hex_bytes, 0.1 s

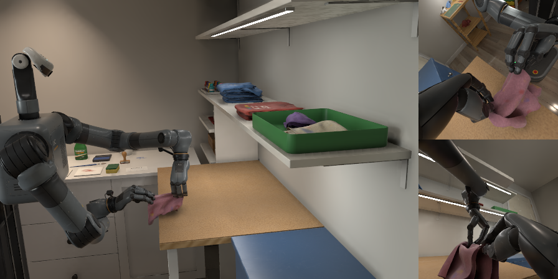R -256 550 1440, 93 29 23, 37 -81 -45, 0, tips 15 39 123, 24 50 125, 6 52 127, -13 48 121. L -145 545 1460, 3 93 36, 8 -36 93, 0, tips 19 -44 121, 25 -58 123, 6 -52 125, -13 -50 121. Base. Camera 1463, -1 22 98, 100 4 0

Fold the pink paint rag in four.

7808018148017F7879FFF8008008008008008008008008008008008007DC78B8157BF8207EFFFF800800800800800800800800800800800800800800800
